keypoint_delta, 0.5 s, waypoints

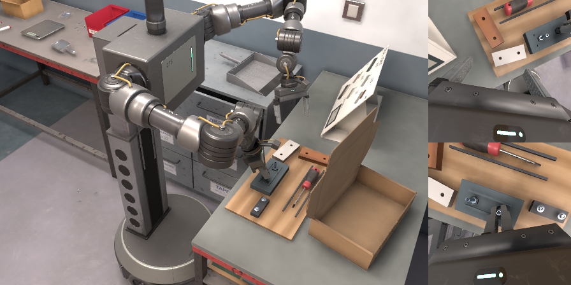R 186 1047 1024, 42 91 -1, -2 -1 -100, 8. L 302 968 1251, 16 90 -40, -93 0 -36, 110. Base. Camera 1114, 0 66 75, 100 0 0

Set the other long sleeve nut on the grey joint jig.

R500502500499501493499501508 L500500500 B500500500
